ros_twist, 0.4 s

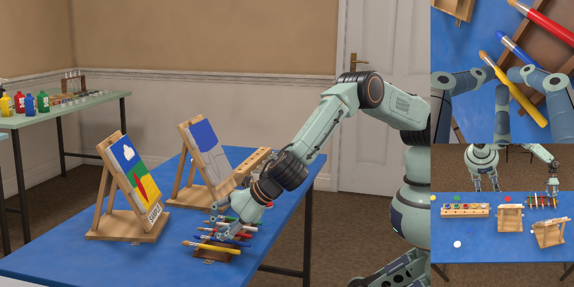R 572 439 66, 69 -18 -70, -68 17 -71, 16, tips 0 -18 145, 13 8 145, -13 8 145. Base. Camera 427 1634 608, 12 -96 -25, -99 -12 -1

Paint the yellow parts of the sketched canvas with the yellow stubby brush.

twist: {linear: {x: -0.019, y: 0.027, z: 0.000}, angular: {x: 0.00, y: 0.00, z: 0.01}}
gripper: {position: 0.023}
thumb: {thumb_x: 0.000, thumb_y: 0.000, thumb_z: 0.000}
index: {index_x: 0.000, index_y: 0.000, index_z: 0.000}
middle: {middle_x: 0.000, middle_y: 0.000, middle_z: 0.000}
cmd_vel: {linear: {x: 0.000, y: 0.000}, angular: {z: 0.000}}
